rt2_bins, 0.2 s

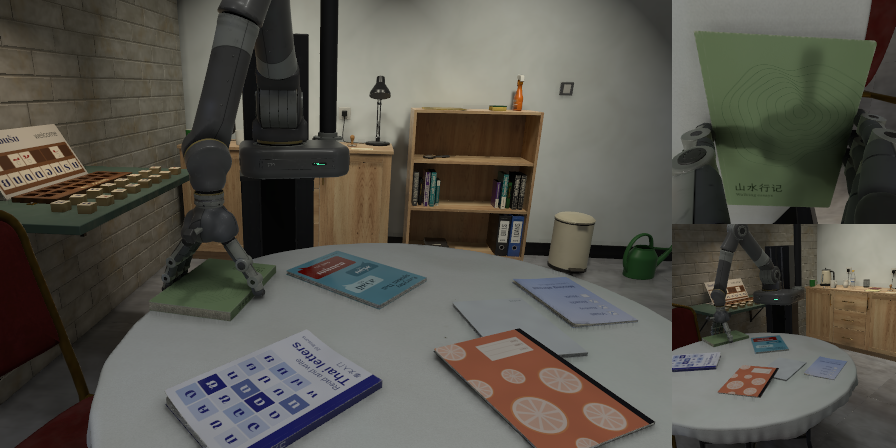R 400 -176 20, 0 0 -100, -42 -91 0, 152, tips 0 -101 171, 30 95 175, 0 95 175, -30 95 175. Base. Camera 1353 -110 434, -94 20 -29, 20 98 2

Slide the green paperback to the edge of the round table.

0 100 125 128 127 127 107 0 128 128 128 128 128 128 128 128 128 128 128 128 128 128 128
